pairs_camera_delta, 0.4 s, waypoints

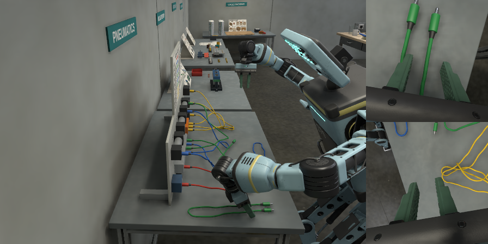R 341 -200 1627, -2 98 17, -100 -3 9, 26. L 249 326 1095, 51 78 36, 4 40 -91, 44. Base. Camera 761, -2 -91 -40

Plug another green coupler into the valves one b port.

R: position x=+0 y=-1 z=+0 | L: position x=+20 y=+0 z=+2 rotation rx=+0.2 ry=-1.0 rz=-0.3 grip=-23 | base forward=+0 left=+0 turn_left=+0.0
